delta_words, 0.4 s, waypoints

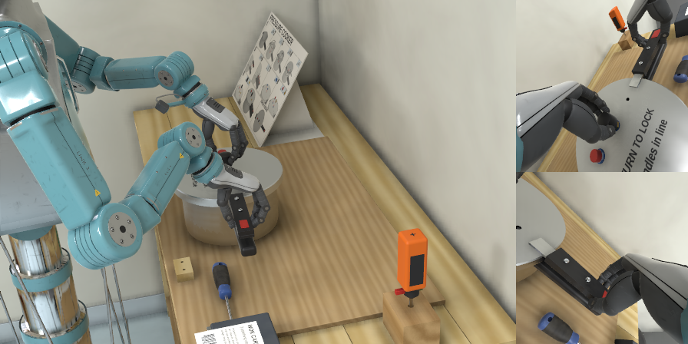R -91 836 1389, 0 100 0, 98 0 18, 27, tips 15 25 124, 21 66 126, 5 66 125. L -134 807 1625, 0 100 0, -95 0 30, 24, tips 15 -26 124, 24 -64 125, 6 -65 126. Base. Camera 994, -3 46 88, 100 7 0

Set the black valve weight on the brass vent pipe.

R close 15t501520494i499486496m499494498 L down 5 close 1t500501500i500499500m500499500
